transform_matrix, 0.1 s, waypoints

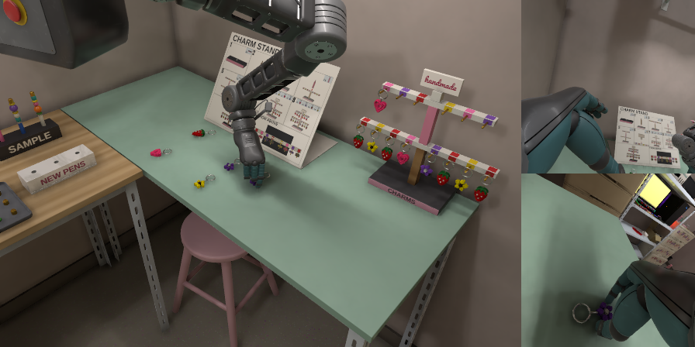R 259 -320 15, 0 -1 -100, -77 -64 0, 17, tips 15 25 124, 15 70 126, 6 43 74, -10 40 66. L 242 253 328, 15 -84 -52, -92 7 -38, 96, tips 15 12 123, 21 -106 124, 4 -106 125, -13 -107 122. Base. Camera -551 -703 724, 72 33 -61, 41 -91 0
right matrix: 0.639 -0.769 0.001 0.259 -0.769 -0.639 -0.006 -0.320 0.006 0.003 -1.000 0.015; gripper: 0.017; thumb: 0.015 0.025 0.124; index: 0.015 0.070 0.126; middle: 0.006 0.043 0.074; ring: -0.010 0.040 0.066
left matrix: -0.356 -0.923 0.148 0.242 -0.537 0.072 -0.840 0.253 0.765 -0.379 -0.521 0.328; gripper: 0.096; thumb: 0.015 0.012 0.123; index: 0.021 -0.106 0.124; middle: 0.004 -0.106 0.125; ring: -0.013 -0.107 0.122
base: 0.000 0.000 0.000

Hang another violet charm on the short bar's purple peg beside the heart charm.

right matrix: 0.647 -0.762 0.006 0.260 -0.762 -0.647 -0.003 -0.318 0.006 -0.003 -1.000 0.014; gripper: 0.000; thumb: 0.016 0.038 0.121; index: 0.017 0.056 0.122; middle: 0.006 0.043 0.071; ring: -0.010 0.040 0.064
left matrix: -0.355 -0.922 0.154 0.242 -0.544 0.071 -0.836 0.254 0.760 -0.381 -0.527 0.328
base: 0.001 0.000 0.000
